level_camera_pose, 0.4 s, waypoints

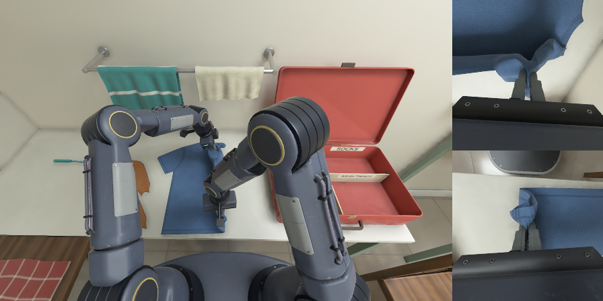R -23 703 281, -1 100 1, -99 -1 -13, 3. L -57 658 573, 23 96 18, -3 -17 98, 7. Base. Head 0 50. Camera 776, 0 77 64, 100 0 0
R494676320499600501401499487003 L486664393523596518497483598007 B500500500 E500500

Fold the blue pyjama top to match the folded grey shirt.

R498673320499600501400499494002 L495659393520595522496478597008 E499500
